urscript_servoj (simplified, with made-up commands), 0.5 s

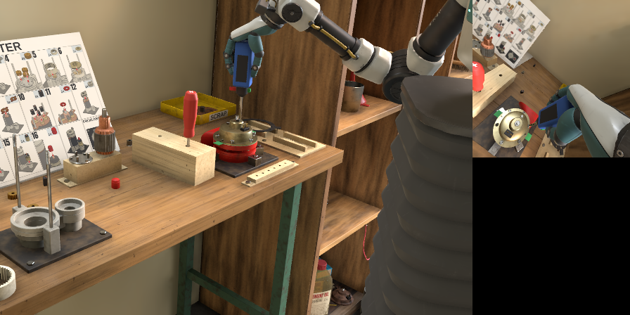R joints 11 30 114 13 -91 34, 464 -388 206, 1 2 -100, 90 -44 0, 36, tips 5 24 123, 23 71 125, 6 78 125, -13 73 122, -28 72 109. Torso joints 452. Base. Camera 335 988 557, 9 -92 -38, -99 -12 7
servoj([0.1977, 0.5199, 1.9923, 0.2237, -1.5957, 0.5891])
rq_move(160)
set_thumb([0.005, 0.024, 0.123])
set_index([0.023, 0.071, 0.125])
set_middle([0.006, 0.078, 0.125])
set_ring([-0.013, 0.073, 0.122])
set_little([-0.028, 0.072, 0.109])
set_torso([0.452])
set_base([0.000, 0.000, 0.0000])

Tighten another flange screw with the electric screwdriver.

servoj([0.1818, 0.5813, 2.0168, 0.3226, -1.5774, 0.5590])
rq_move(200)
set_thumb([0.030, 0.060, 0.109])
set_index([0.020, 0.058, 0.122])
set_middle([0.003, 0.063, 0.121])
set_ring([-0.012, 0.068, 0.121])
set_base([0.000, 0.000, -0.0001])
